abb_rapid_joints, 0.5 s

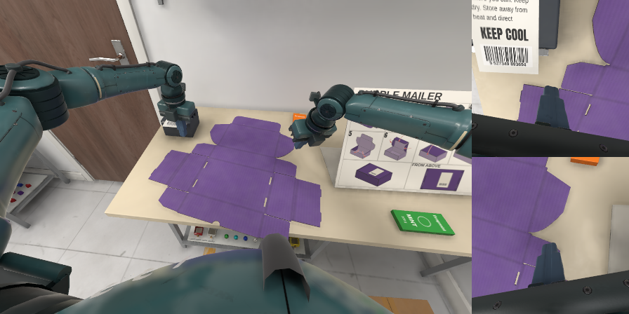R joints 88 29 -98 84 77 -63 37, 587 -101 94, 33 15 -93, 38 -93 -1, 0. L joints 92 35 -108 58 100 -77 15, 596 301 79, 1 0 -100, -12 -99 0, 0. Torso joints 372. Base. Head 11 46. Camera 108 15 501, 68 13 -72, 19 -98 0
T_ROB_R: MoveAbsJ [87.8,29.1,-97.7,83.6,77.0,-62.8,36.5], vmax, fine, tool0;
T_ROB_R: g_MoveTo 0.0;
T_ROB_L: MoveAbsJ [92.2,35.0,-108.0,58.3,100.2,-76.5,15.2], vmax, fine, tool0;
T_ROB_L: g_MoveTo 0.0;
Set_torso [372.2];
Set_base [0.0,0.0,0.0];
Set_head [10.7,46.0];

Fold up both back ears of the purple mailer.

T_ROB_R: MoveAbsJ [89.9,27.3,-100.6,77.5,90.6,-76.8,53.6], vmax, fine, tool0;
T_ROB_R: g_MoveTo 0.3;
T_ROB_L: MoveAbsJ [92.3,35.0,-107.9,58.3,100.2,-76.7,15.1], vmax, fine, tool0;
Set_base [0.1,0.0,0.0];
Set_head [10.7,45.8];
